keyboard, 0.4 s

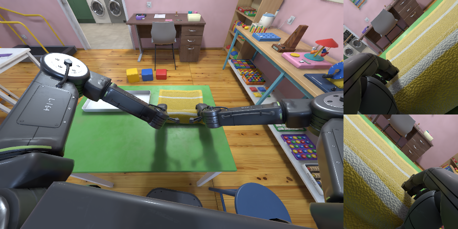R 149 510 402, 0 98 22, 0 -22 98, 58, tips 13 4 104, 18 75 105, 3 76 105, -10 75 102, -23 73 91. L -41 510 400, 0 98 22, 0 22 -98, 57, tips 12 -5 104, 17 -75 105, 3 -75 105, -10 -75 102, -23 -71 92. Base. Head 8 52. Camera 546, 0 78 62, 100 0 0

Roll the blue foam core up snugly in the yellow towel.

R> r5 s1 k9 x16 thumb 0 3 0 index 0 -2 0 middle 0 -1 0 ring 0 3 1 L> a1 r6 s1 k9 x16 thumb 0 -2 0 index 0 1 0 middle 0 1 0 ring 0 -3 0 little 0 1 0
